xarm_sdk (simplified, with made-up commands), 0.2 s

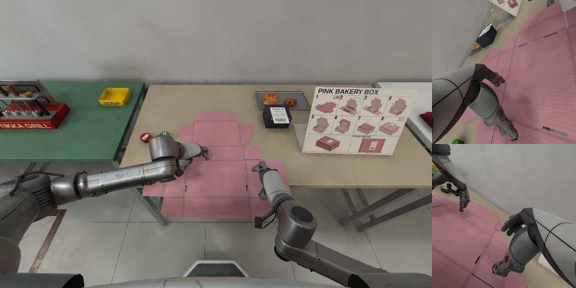R 438 -155 107, 43 11 -90, 90 8 43, 75, tips 11 5 134, 25 97 136, 6 95 135, -11 44 71. L 551 93 50, 7 9 -99, -63 78 2, 104, tips 9 10 133, 26 -113 135, 7 -113 135, -11 -44 72. Base. Head 0 52. Camera 129 0 730, 61 0 -79, 0 -100 0
right.set_servo_cartesian([437.5, -154.7, 107.2, 154.2, -3.8, 96.6])
right.set_gripper_position(617)
right.move_thumb(11.0, 4.5, 134.1)
right.move_index(25.3, 96.9, 135.6)
right.move_middle(6.4, 95.1, 135.5)
right.move_ring(-10.8, 43.6, 71.4)
left.set_servo_cartesian([551.2, 92.6, 49.8, 178.8, 6.5, -141.2])
left.set_gripper_position(850)
left.move_thumb(8.7, 10.1, 133.0)
left.move_index(25.9, -112.5, 134.8)
left.move_middle(6.7, -113.0, 135.1)
left.move_ring(-10.7, -43.6, 71.8)
base.move(0.0, 0.0, 0.0)
head.move(0.0, 51.9)

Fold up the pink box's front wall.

right.set_servo_cartesian([417.1, -140.3, 110.6, 147.1, -4.4, 98.2])
right.set_gripper_position(563)
right.move_thumb(12.0, 8.5, 134.1)
right.move_index(25.3, 92.9, 135.6)
right.move_middle(6.4, 91.6, 135.7)
right.move_ring(-10.8, 42.8, 71.5)
left.set_servo_cartesian([551.7, 71.3, 49.2, 179.9, 8.1, -149.6])
left.move_thumb(8.8, 10.0, 133.1)
left.move_index(25.8, -112.6, 135.1)
left.move_middle(6.6, -113.0, 135.1)
left.move_ring(-10.5, -43.0, 72.0)
base.move(-0.2, 0.0, 0.0)
